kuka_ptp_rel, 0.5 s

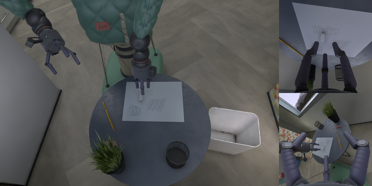R joints 41 27 43 119 112 60 -15, 401 -143 737, 71 60 -36, 57 -80 -21, 102. L joints 7 11 95 64 -106 17 129, 387 130 552, 21 -3 -98, -54 83 -14, 44. Torso joints 116. Camera 842 222 1259, -51 -13 -85, -7 99 -10

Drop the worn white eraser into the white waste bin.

R: PTP_REL {A1 -0.03, A2 -0.09, A3 0.04, A4 0.08, A5 0.04, A6 0.04, A7 -0.04}
R: GRIP(102.0)
L: PTP_REL {A1 1.10, A2 10.00, A3 -0.28, A4 -4.62, A5 -33.10, A6 5.94, A7 24.25}
L: GRIP(40.9)
